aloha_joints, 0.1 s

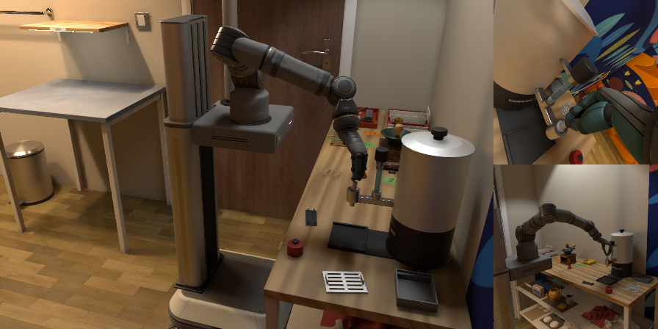R joints 92 61 74 106 73 -60 -91, 443 -331 186, 3 -3 -100, 43 -90 4, 0, tips 13 36 104, 20 43 105, 5 43 105. Torso joints 578. Base. Camera 485 -1323 661, -28 86 -42, 95 31 -1
[1.610, 1.064, 1.300, 1.858, 1.272, -1.051, -1.588, 0.00, 0.013, 0.036, 0.104, 0.020, 0.043, 0.105, 0.005, 0.043, 0.105, 0.578, 0.000, 0.000, 0.000]

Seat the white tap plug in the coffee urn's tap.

[1.605, 1.073, 1.285, 1.861, 1.254, -1.045, -1.574, 0.00, 0.016, 0.065, 0.088, 0.015, 0.027, 0.098, 0.004, 0.029, 0.097, 0.578, 0.000, 0.000, 0.000]
